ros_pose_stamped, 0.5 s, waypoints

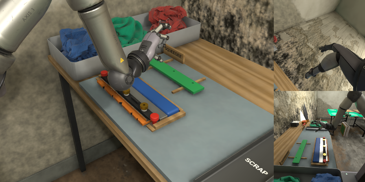R 573 -151 222, 90 18 -38, 35 20 92, 81, tips 13 -11 103, 20 89 104, 5 90 105, -8 34 55. Base. Camera 85 -756 582, 44 69 -57, 83 -55 -3
pose: {position: {x: 0.5734, y: -0.1513, z: 0.2223}, orientation: {x: 0.485, y: 0.676, z: 0.407, w: 0.377}}
gripper: {position: 0.0806}
thumb: {thumb_x: 0.0126, thumb_y: -0.0106, thumb_z: 0.1032}
index: {index_x: 0.0197, index_y: 0.0890, index_z: 0.1043}
middle: {middle_x: 0.0052, middle_y: 0.0896, middle_z: 0.1053}
ring: {ring_x: -0.0082, ring_y: 0.0336, ring_z: 0.0553}
base: {forward: 0.0000, left: 0.0000, turn_left: 0.000}

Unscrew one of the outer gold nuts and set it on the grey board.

pose: {position: {x: 0.5958, y: -0.1156, z: 0.1919}, orientation: {x: 0.734, y: 0.454, z: 0.340, w: 0.375}}
thumb: {thumb_x: 0.0125, thumb_y: -0.0103, thumb_z: 0.1033}
index: {index_x: 0.0198, index_y: 0.0890, index_z: 0.1043}
middle: {middle_x: 0.0053, middle_y: 0.0896, middle_z: 0.1053}
ring: {ring_x: -0.0081, ring_y: 0.0336, ring_z: 0.0552}
base: {forward: 0.0000, left: 0.0001, turn_left: 0.000}
